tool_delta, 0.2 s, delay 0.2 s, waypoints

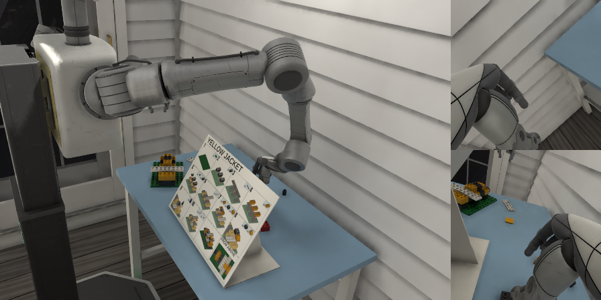R 144 711 1131, -29 95 6, -19 -12 97, 34, tips 13 16 134, 16 85 135, 7 47 80, -11 43 71. L -271 669 1669, 0 100 0, -93 0 -37, 27, tips 14 -21 134, 16 -80 135, 7 -47 80, -11 -43 71. Base. Camera 1572, 3 46 89, 100 -6 0

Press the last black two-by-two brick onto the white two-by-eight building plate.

R485488540519500481501t499500500i501499500m500501499r500499499 L500501500500500500501t500500500i500500500m500500499r500499499 B501499500
